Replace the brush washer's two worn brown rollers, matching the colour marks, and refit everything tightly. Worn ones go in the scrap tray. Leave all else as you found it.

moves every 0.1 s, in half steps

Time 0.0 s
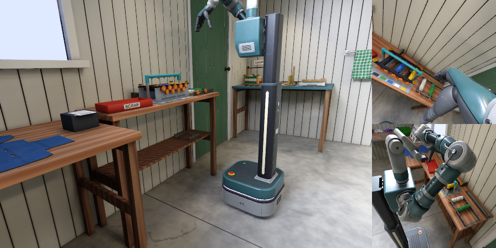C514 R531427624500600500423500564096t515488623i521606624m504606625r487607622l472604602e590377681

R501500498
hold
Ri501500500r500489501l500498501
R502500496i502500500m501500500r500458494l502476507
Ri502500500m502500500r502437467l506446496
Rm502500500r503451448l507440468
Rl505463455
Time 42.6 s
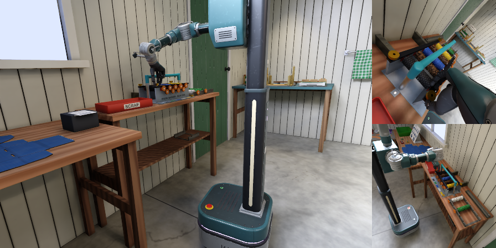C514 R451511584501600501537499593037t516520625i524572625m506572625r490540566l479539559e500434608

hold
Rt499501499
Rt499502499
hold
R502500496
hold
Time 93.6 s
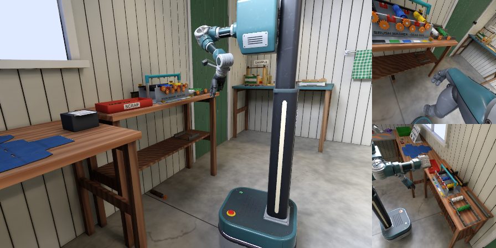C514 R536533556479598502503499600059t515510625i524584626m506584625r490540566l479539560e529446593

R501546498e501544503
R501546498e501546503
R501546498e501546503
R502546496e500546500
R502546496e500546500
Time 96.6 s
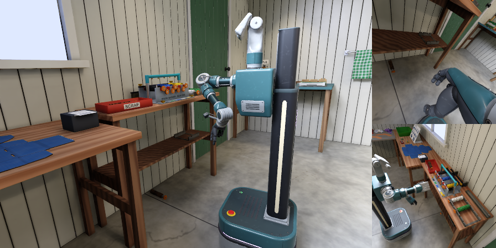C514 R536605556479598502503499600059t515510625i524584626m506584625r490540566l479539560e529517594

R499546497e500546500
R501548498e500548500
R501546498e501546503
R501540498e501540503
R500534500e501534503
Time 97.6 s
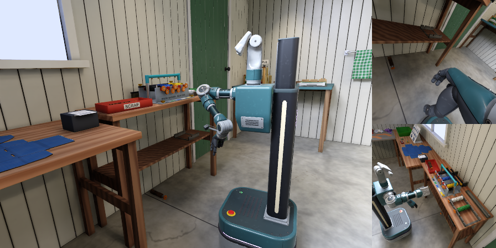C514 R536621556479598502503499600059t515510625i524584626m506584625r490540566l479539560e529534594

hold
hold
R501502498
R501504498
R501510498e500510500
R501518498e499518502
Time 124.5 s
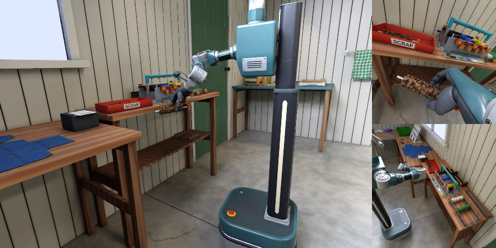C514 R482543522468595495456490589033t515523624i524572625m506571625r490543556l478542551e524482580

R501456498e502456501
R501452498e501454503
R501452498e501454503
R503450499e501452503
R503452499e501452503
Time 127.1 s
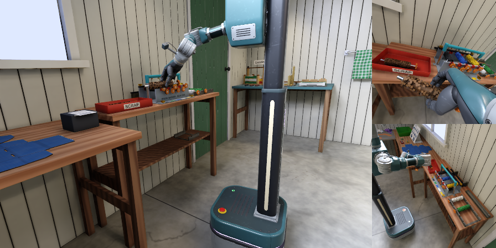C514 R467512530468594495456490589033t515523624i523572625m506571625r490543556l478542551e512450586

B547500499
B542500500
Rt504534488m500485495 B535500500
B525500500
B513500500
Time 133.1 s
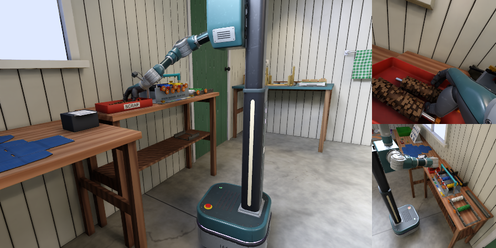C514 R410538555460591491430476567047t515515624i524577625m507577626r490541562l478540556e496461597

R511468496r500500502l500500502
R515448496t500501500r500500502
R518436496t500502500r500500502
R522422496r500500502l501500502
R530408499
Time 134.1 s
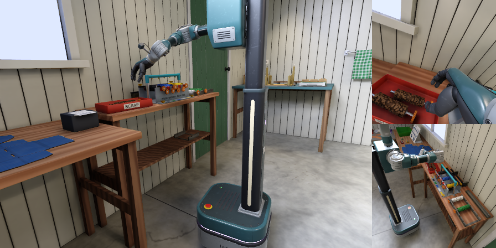C514 R427503558463593493436480574045t516517624i524577625m507577626r490540566l479539559e500438611

R558480527493528487500
R557482529493528487500
R555484528493528487500
R556484531493530487500
R559484534492530489500
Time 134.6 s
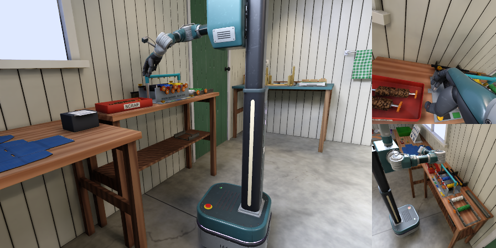C514 R442498566471596495454491589045t516517624i524577625m507577626r490540566l479539559e504436617

R564486546492530489500
R569488559491530491500
R571492572492532494500
R571496581495532497500
R570498587496530498500
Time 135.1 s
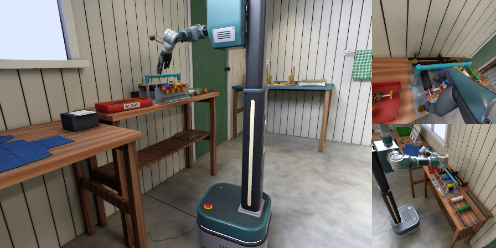C514 R460495582475597495480500598045t516517624i524577625m507577626r490540566l479539559e517436629

R567500590496528498500
R567500590496528498500
R567500590496528498500
R567498590498528499500
R566498592498526499500
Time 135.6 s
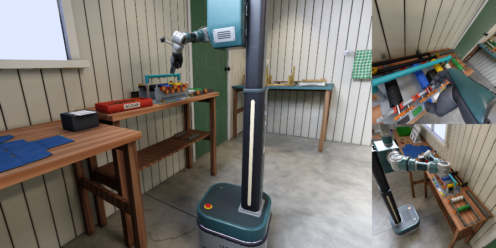C514 R477495606475597498505504600045t516517624i524577625m507577626r490540566l479539559e540436643

R566500592498526499500
R566500592497528501500
R566500592497528501500
R564502591497528501500
R560506593496528503500
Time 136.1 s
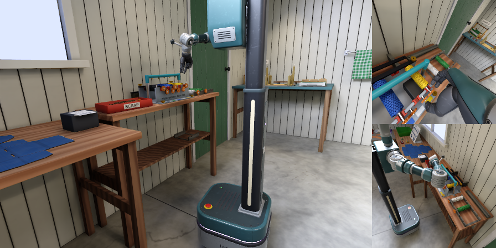C514 R494496631474597501529507596045t516517624i524577625m507577626r490540566l479539559e568436648

R557510596496528504500
R555514600497528505500
R553518599497526505500
R548528596496526507500
R541542592496526507500
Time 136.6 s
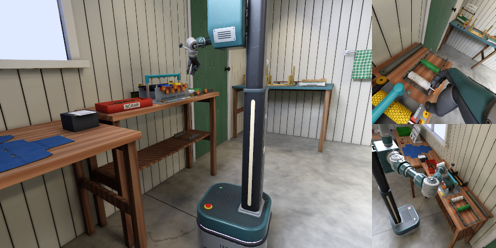C514 R508501657470595503550513585045t516517624i524577625m507577626r490540566l479539559e589437646

R527562579498520508500e517498497
R512582560499514506500e490502502
R499584538501508503500e472510506
R494572517500504500500e472514506
R494544504
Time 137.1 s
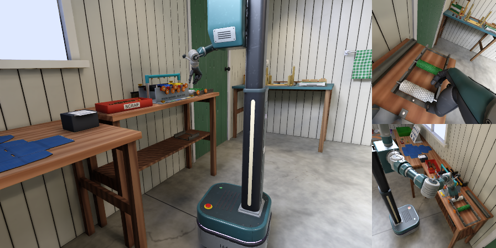C514 R510518671467594505559516579045t516517624i524577625m507577626r490540566l479539559e587438646

hold
R500502496
hold
hold
hold
hold
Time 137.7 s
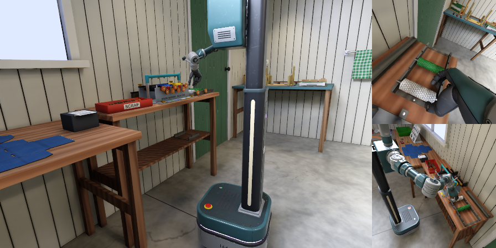C514 R510522672466594506559516579045t516517624i524577625m507577626r490540566l479539559e586439647

hold
R499498497
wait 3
R495520502499498497500
R490542506497498496500
R490554506496498496500
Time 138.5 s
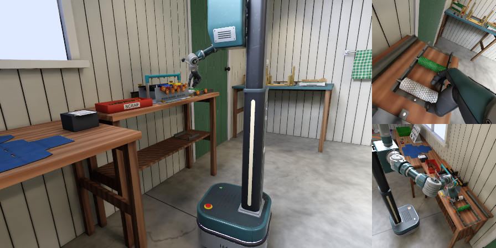C514 R508526673468595504559516579045t516517624i524577625m507577626r490540566l479539559e583440647

R494550504
R497544501
R499536497
R502522496
hold
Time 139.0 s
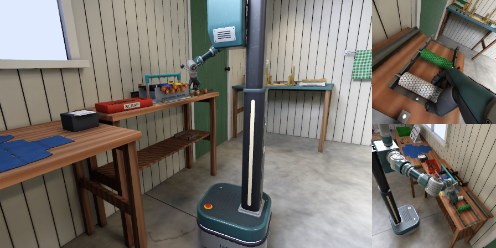C514 R507537673469595503559517579045t516517624i524577625m507577626r490540566l479539559e578444647

hold
Rt499503500i500497500m500497500
Rt499505500i500495500m500494500
R499498497t500505500i500495500
Rt500505500i500494500m500494500
Rt501509498i499495499m500495498
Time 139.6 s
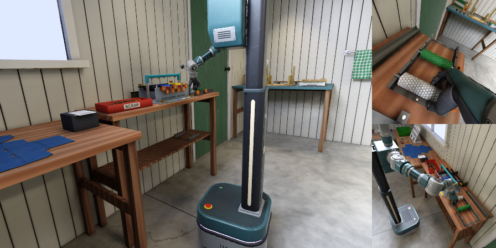C514 R507537674469595503559517579037t515520625i524572626m507572626r490540566l479539559e578444647

Rt503530491i498486496m499485494r500500497l500500498
Rt506547479i497477492m499477489
Rt507551474i497473491m499474488r500500497l501500497
Rt507551473i497472490m498473487r500500497
Rt506550474m497473488r500500497l501501498
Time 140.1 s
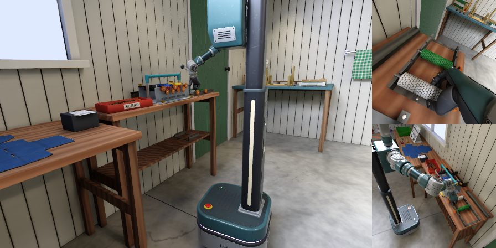C514 R507537673469595503559517579033t515523624i523571625m506571625r490540562l479539556e578444647

Rt506546478i498474491m499475489r500500497l500500498
Rt506541482i500477493m503478491r500500497l500500498
Rt505534487i500481495m502482493l500500498
R501496498t503527492i499486497m500485496r500501497l500501498
R501480498502500501500t502520495i499489498m499489497l500501498
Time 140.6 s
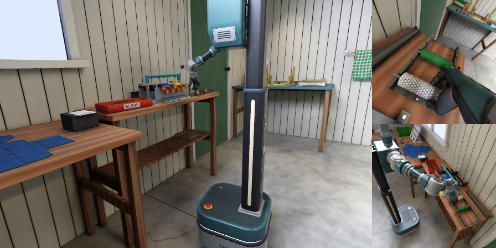C514 R507537673469595503559517579034t515523624i524571625m507571625r490540558l479540553e578444647

R502464496503500504500t501517496i499491498m499490497l500501498
R505450494504500504500t501515497i499492498m500491497r500501499
R510442489505500503500t501522494i499489497m500488496l500501499
R518428482505500498500t502532489i498484496m500484494r500502500
R526420475506500496500t504541483i498480494m499480492r499502500
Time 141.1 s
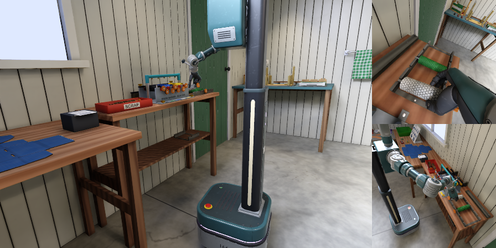C514 R509525672468594506559515580034t515522624i524570625m506570625r490542557l478542551e585440647

R525430477t504543481i497479493m499479491r499502499
R520450483505500498500t504542482
R509474491t504541483i498479494
Rt503538485i499481494m501481492
Rt502534488i499483496m501483494
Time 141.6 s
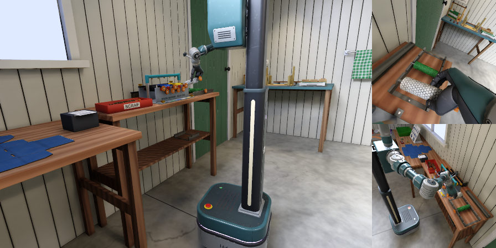C514 R513514669469595509559511580033t515522624i524570625m506570625r490543556l478542551e591438646

R502498496t501528491i498486496m500486495
Rt501524493i498489497m499488496
Rt500520495i499490498m500490497
Ri499491498
R504498497t501524493i499489497m500488496
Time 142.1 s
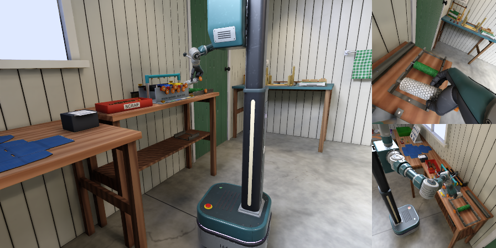C514 R513514669469595509559511580034t514521625i524570625m506571626r490543556l478542551e591438646

Rt502528491i499487497m499486495
Rt503533489i498485496m499484494
Rt503537486i498483495m500482493
Ri498482495
R496506500501500503500
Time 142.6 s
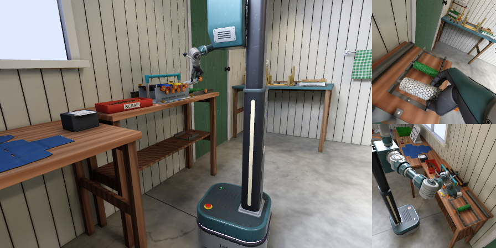C514 R514514669470595509559511580033t514522624i524570625m507570625r490543556l478542551e591438646

R490524506501502507500t503535487i498483495
R483544512502502510500t503533489i498485496m499484494e475506505
R480554517501502512500t503530490i498486496m499485494
R478552516501502512500t502528491i498487497m499486495
R487548512502502510500t502526492i498488497m499487495
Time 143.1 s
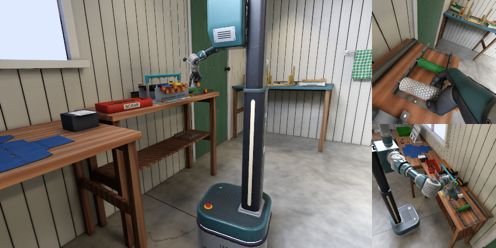C514 R509525673463592510559515579033t514522624i524570625m507571625r490543556l478542551e585440647

R493540505t502525493i498489497m499487496
R497532501498500499500m499488496
R497528496497498496500m500487496
R500528496496498494500t503527492i499488497m500486495
R500522496496498496500t501514497i499494499m500493498
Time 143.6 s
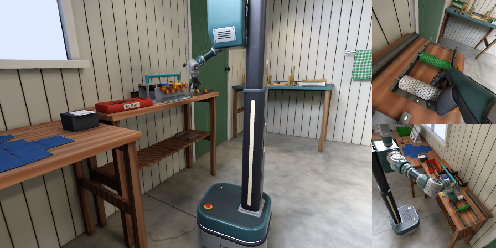C514 R508535674463592509559516579034t514522624i524571625m507571626r490543556l478542551e580443647

R501510498t500499500i499500500m499500500
Rt500499500i500501500m499500500
Rt500499500i500501500m500501499
Rt500499500i500502500m500502499
Rt500498500i500503500m500503500
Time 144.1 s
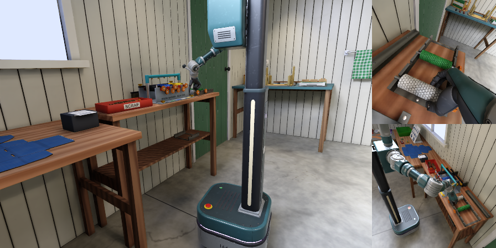C514 R508536674463593507559517579039t514519624i524573625m506573626r490543556l478542551e580444647

Rt500495500i500505500m500505500r500498503l500499503
Rt501497500i500503500m500503500r500499503
Rt501499500r500498506l501498506
Rr500499504l501499503
R499500497499500497500t500501500l500500503
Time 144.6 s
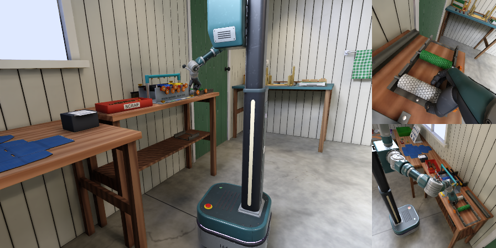C514 R508537674464593507559517579046t515516624i524577625m506577626r490541562l478540556e580444647

R497502496496500494500r500500502l500500502
R497504496495498493500r500500502
Rr500500502
Rr500500502l501500501
hold
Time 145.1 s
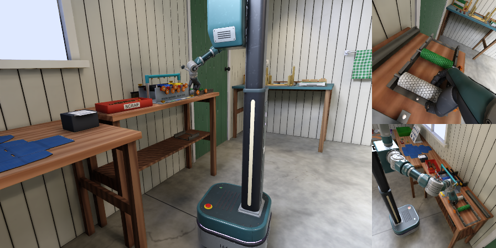C514 R507537673467594504559517579045t515516624i524577625m506577626r490541565l478540559e578444647

hold
R499498497t500503500i500499500m500498500r500499501l500499501
R497498496501500503500t501513498i500494499m500494498r500500499l500499499
Rt500505500i500495500m500495500r500500501l500500501
Rt500499500i500499500m500495500
Rt501517496i499492499m500492498r500500499l501500500
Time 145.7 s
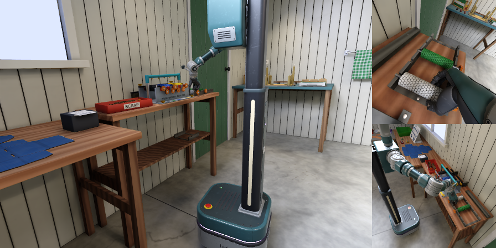C514 R507537673466594505558517579038t515521624i524574625m506573626r490541566l478539560e578444647

Rt504538486i498482495m500483493r500500497l501500497
Rt506551474i497474492m499476489
R501494498t506548475r500500497l501500497
R501478498t507549474i498472491m499474488r500500497l501500498
R502462496l501500498
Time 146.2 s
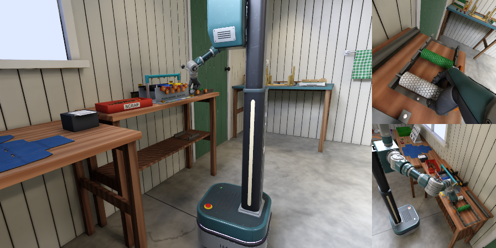C514 R507536673466594505558517579032t515525624i523573625m505572625r490540562l479539556e579444647

R505450494501502498500t506546476i498472491m500475489r500500497l500500498
R509442491504502497500t505542480i497476493m500478491l500500498
R517426484506500496500t504536485i497480494m500481493r500501497l500500498
R525418477506498496500t503532488i498482495m500484494r500501497l500501498
R528428476506500496500t503529490i499483496m500485495
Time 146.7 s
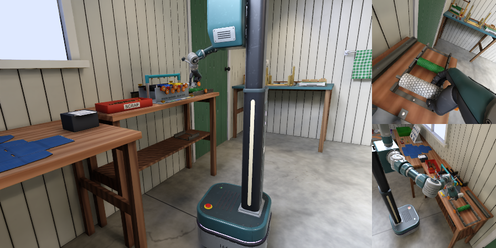C514 R510521671469595507559514580033t515525624i523573625m505572625r490541558l479540553e586439647

R521448481t502527491i499484496m500486495r500501498l500501499
R509472491503500499500t502526492i499485497m500487496l500501499
Rt503530490i498483496m500485495r500502499l500501499
Rt504536486i498480495m500482494
Rt505539484i498479494m500481493
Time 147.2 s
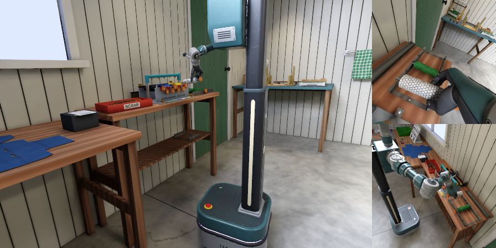C514 R513514669470595509559511580033t515524624i523572625m506571625r490543556l478541551e590438646

R502494492t505540483
R510484476505500498500
R515474456511500496500t505539484
R525460432519500494500t505538484
R529450412524498492500t504537485i498480494m499482493e490494502
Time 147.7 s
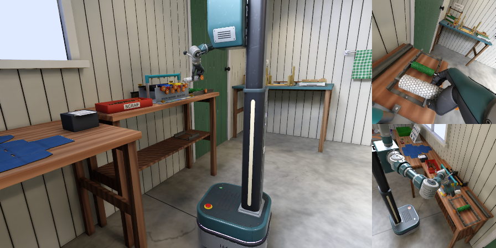C514 R516510661473595516559504580033t515524624i523572625m506571625r490543556l478541551e591438646

R520450398524498492500
R502458394520500492500t504535487i498481495m499483494
R475474395512502495500m500483494
R450488399e366494508
R437496403501500498500t505534487e346470498
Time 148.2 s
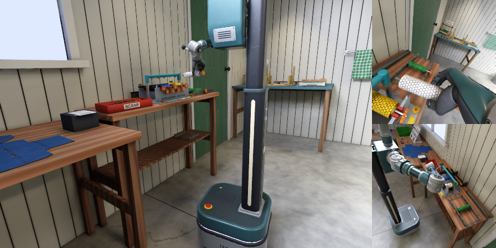C514 R514501636477593529559489580033t514524624i523572625m506571625r490543556l478541551e571438648

R432498408
R429506415499500497500
R428516430496500494500
R423530475492500489500
R426544518488500485500
